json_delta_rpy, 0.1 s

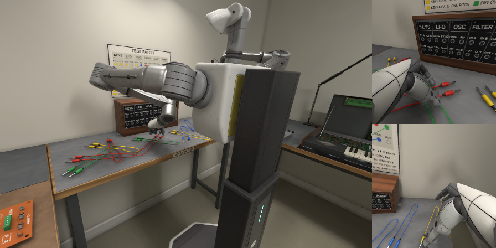R 504 -380 335, 12 23 -97, 88 -47 0, 73, tips 9 -10 133, 17 112 134, 7 47 80, -11 43 72. L 486 66 57, 31 -42 -85, -81 -59 0, 5, tips 17 -36 122, 18 -66 124, 7 -47 80, -11 -43 72. Base. Camera -349 582 451, 71 -63 -32, -65 -76 6

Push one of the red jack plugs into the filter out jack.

{"left": {"position": {"x": 2.2, "y": -2.3, "z": -0.5}, "rotation": {"roll": 0.0, "pitch": -0.2, "yaw": 0.0}, "grip": 0.05}}
